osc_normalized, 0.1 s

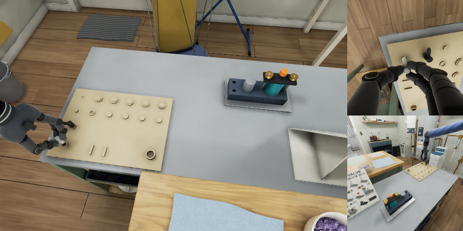R 856 -684 79, 2 21 -98, -81 58 11, 5, tips 0 -14 176, 15 14 178, -15 13 178. Base. Camera 1214 -357 704, -47 11 -88, 26 96 -2

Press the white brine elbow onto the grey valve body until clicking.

[-0.005, 0.068, 0.069, 0.000, 0.000, 0.000, 1.00, 0.000, 0.000, 0.000, 0.000, 0.000, 0.000, 0.000, 0.000, 0.000, 0.000, 0.000, 0.000]
